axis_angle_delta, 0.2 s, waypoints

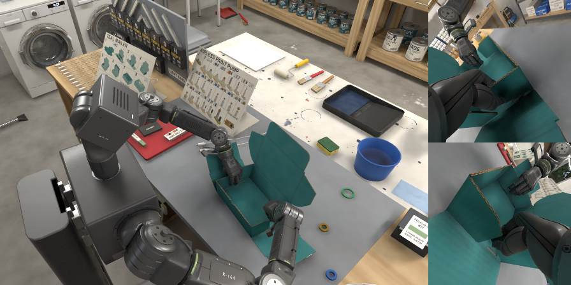R 543 -105 29, 25 0 -97, 2 100 1, 0, tips 13 33 103, 18 43 106, 3 42 105, -10 41 102, -23 39 92. L 499 118 37, 2 0 -100, -4 100 0, 0, tips 11 -37 104, 17 -45 104, 1 -48 106, -10 -41 103, -23 -43 92. Base. Camera 9 -597 1089, 36 62 -69, 86 -51 0

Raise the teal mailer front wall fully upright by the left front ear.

right position: 0.0 -1.2 -1.1; rotation: -0.14 -0.94 0.33 4.9; thumb: 0.5 2.9 -1.6; index: -0.3 -2.7 -1.6; middle: 0.1 -0.4 -0.2; ring: 0.0 -0.3 -0.1; little: 0.0 -0.1 -0.1
left position: 0.5 0.0 -1.0; rotation: 0.25 0.87 0.43 1.2; gripper: 0.0; thumb: 0.6 -3.1 -1.9; index: 0.0 1.8 -0.9; middle: 0.3 1.4 -0.8; ring: 0.0 0.0 0.0; little: 0.0 -0.1 0.0
base: 0.0 0.0 0.0
